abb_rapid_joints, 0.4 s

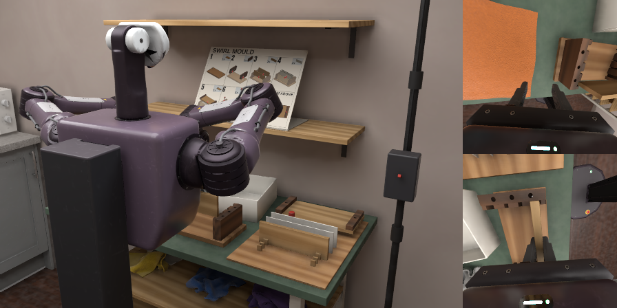R joints 108 -5 -110 84 -70 20 91, 444 88 1000, 0 0 -100, -100 4 0, 12. L joints 121 68 -131 93 -72 25 -68, 470 377 1000, -1 -27 -96, -4 -96 27, 50. Torso joints 777. Base. Camera -697 -659 1588, 84 45 -30, 48 -88 0
T_ROB_R: MoveAbsJ [108.2,-4.8,-110.2,83.7,-70.3,20.2,91.3], vmax, fine, tool0;
T_ROB_R: g_MoveTo 11.5;
T_ROB_L: MoveAbsJ [121.5,67.9,-131.0,93.3,-72.0,24.8,-68.2], vmax, fine, tool0;
T_ROB_L: g_MoveTo 49.8;
Set_torso [777.0];
Set_base [0.0,0.0,0.0];

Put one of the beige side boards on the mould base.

T_ROB_R: MoveAbsJ [108.0,-5.2,-111.8,83.6,-68.4,20.4,91.5], vmax, fine, tool0;
T_ROB_R: g_MoveTo 0.0;
T_ROB_L: MoveAbsJ [121.6,67.9,-130.9,93.3,-72.1,24.9,-68.2], vmax, fine, tool0;
